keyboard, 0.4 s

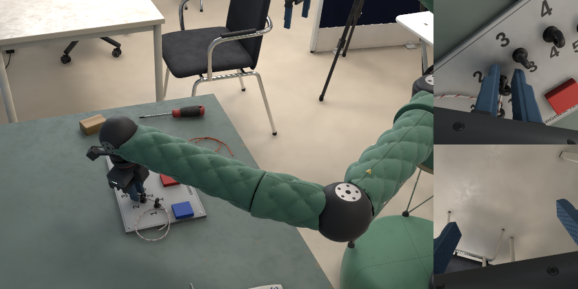R 299 733 1695, 0 100 0, -60 0 -80, 110. L -168 893 972, 11 98 18, 46 -21 86, 15. Camera 1724, 2 60 80, 100 -4 0

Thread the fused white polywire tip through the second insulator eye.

R> a1 L> f1 q1 x15
